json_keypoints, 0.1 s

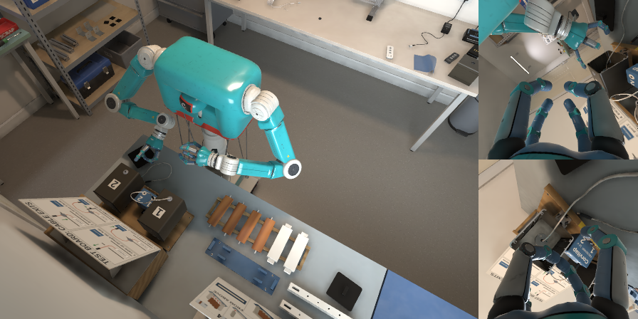R 356 -148 124, 84 -3 -54, 3 100 -2, 0, tips 0 -6 109, 52 0 123, 0 5 109, -81 0 119. L 289 52 284, 15 -99 -7, -19 4 -98, 29, tips 0 21 123, 22 0 123, 0 -21 123, -22 0 123. Base. Camera 773 596 1337, -46 -26 -85, -51 86 2
{"right": {"points": [255.1, -144.6, 189.0, 355.9, -158.4, 124.6, 356.5, -138.5, 124.3], "thumb": [0.0, -6.0, 109.1], "index": [51.5, 0.0, 123.3], "middle": [0.0, 4.9, 108.7], "ring": [-81.2, 0.0, 118.9]}, "left": {"points": [270.8, 170.6, 292.2, 284.4, 53.2, 260.1, 293.7, 51.4, 308.4], "thumb": [0.0, 21.2, 122.7], "index": [21.8, 0.0, 123.1], "middle": [0.0, -21.4, 123.1], "ring": [-22.0, 0.0, 123.3]}, "base": [0.0, 0.0, 0.000]}

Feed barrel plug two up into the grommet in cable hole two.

{"right": {"points": [258.3, -142.0, 204.4, 346.9, -155.7, 124.1, 347.3, -135.7, 123.7], "thumb": [0.0, -5.7, 108.8], "index": [51.7, 0.0, 123.3], "middle": [0.0, 3.3, 107.5], "ring": [-81.3, 0.0, 118.9]}, "left": {"points": [270.9, 170.6, 292.1, 284.5, 53.2, 259.8, 293.9, 51.4, 308.5], "thumb": [0.0, 21.3, 122.6], "index": [22.0, 0.0, 123.2], "middle": [0.0, -22.1, 123.2], "ring": [-22.7, 0.0, 123.2]}}
